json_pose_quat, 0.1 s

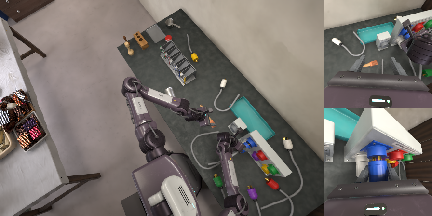R 553 -3 155, 55 -54 -64, 7 -73 68, 49. L 444 244 279, 63 -23 -75, -34 -94 0, 74. Base. Camera 170 75 1393, 2 33 -94, 89 -44 -13
{"right": {"position": [0.553, -0.003, 0.155], "rotation": [0.340, 0.894, 0.138, 0.258], "gripper": 0.049}, "left": {"position": [0.444, 0.244, 0.279], "rotation": [0.063, 0.920, -0.162, 0.351], "gripper": 0.074}, "base": [0.000, 0.000, 0.000]}

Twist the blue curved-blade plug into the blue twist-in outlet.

{"right": {"position": [0.562, -0.002, 0.156], "rotation": [0.340, 0.894, 0.139, 0.256], "gripper": 0.039}, "left": {"position": [0.444, 0.245, 0.279]}}
